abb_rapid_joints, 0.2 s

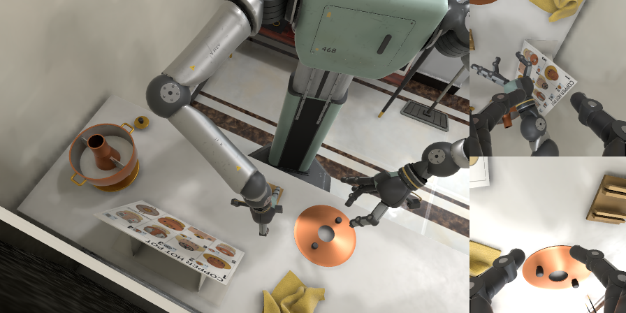R joints 79 33 -113 98 -52 -5 -31, 464 -103 140, -5 22 -97, -100 -5 4, 50, tips 0 -35 145, 23 102 130, 0 33 147, -23 101 131. L joints 60 59 -60 135 -61 -19 -31, 474 90 388, 40 -54 -74, 90 7 43, 50, tips 0 35 145, 23 -98 133, 0 -32 147, -23 -98 133. Torso joints 934. Base. Camera 805 -170 1210, -45 -7 -89, -22 98 3
T_ROB_R: MoveAbsJ [78.8,32.6,-113.0,97.7,-51.7,-4.9,-30.6], vmax, fine, tool0;
T_ROB_R: g_MoveTo 50.2;
T_ROB_R: Set_thumb [0.0,-35.2,144.8];
T_ROB_R: Set_index [23.0,101.5,130.2];
T_ROB_R: Set_middle [0.0,32.7,146.7];
T_ROB_R: Set_ring [-23.0,101.2,130.5];
T_ROB_L: MoveAbsJ [59.8,58.8,-60.1,135.3,-60.9,-19.5,-30.9], vmax, fine, tool0;
T_ROB_L: g_MoveTo 50.0;
T_ROB_L: Set_thumb [0.0,35.3,144.8];
T_ROB_L: Set_index [23.0,-97.7,133.4];
T_ROB_L: Set_middle [0.0,-32.5,146.9];
T_ROB_L: Set_ring [-23.0,-97.7,133.5];
Set_torso [934.0];
Set_base [0.0,0.0,0.0];

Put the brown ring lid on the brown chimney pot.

T_ROB_R: MoveAbsJ [77.1,25.2,-112.4,92.1,-50.2,-4.0,-31.0], vmax, fine, tool0;
T_ROB_R: g_MoveTo 50.0;
T_ROB_R: Set_thumb [0.0,-34.8,144.7];
T_ROB_R: Set_index [23.0,103.5,129.0];
T_ROB_R: Set_middle [0.0,32.6,146.8];
T_ROB_R: Set_ring [-23.0,102.8,129.0];
T_ROB_L: MoveAbsJ [56.2,57.9,-63.4,135.4,-62.8,-25.0,-18.9], vmax, fine, tool0;
T_ROB_L: g_MoveTo 49.9;
T_ROB_L: Set_thumb [0.0,34.6,144.9];
T_ROB_L: Set_index [23.0,-100.6,130.6];
T_ROB_L: Set_middle [0.0,-32.8,147.0];
T_ROB_L: Set_ring [-23.0,-100.6,130.7];
Set_base [0.1,0.0,0.0];
